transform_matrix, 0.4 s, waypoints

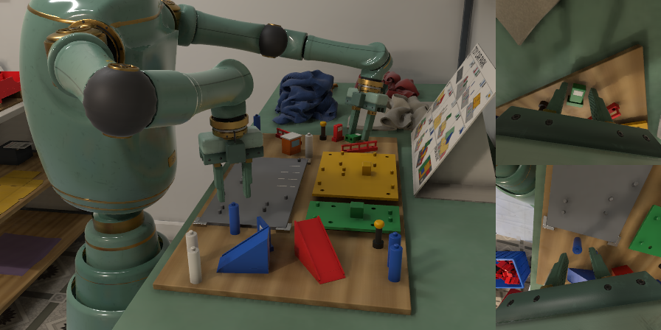R 343 -229 900, 0 0 -100, 91 41 1, 40. L 600 319 828, -19 -19 -96, 70 -72 0, 41. Base. Camera 523 -1142 1338, -15 91 -38, 99 15 -4
right matrix: -0.407 0.913 0.005 0.343 0.913 0.407 0.005 -0.229 0.002 0.006 -1.000 0.900; gripper: 0.040
left matrix: 0.691 0.696 -0.195 0.600 0.669 -0.718 -0.194 0.319 -0.275 0.004 -0.961 0.828; gripper: 0.041
base: 0.000 0.000 0.000

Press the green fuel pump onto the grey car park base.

left matrix: 0.691 0.696 -0.194 0.600 0.669 -0.718 -0.194 0.319 -0.275 0.004 -0.962 0.830; gripper: 0.001
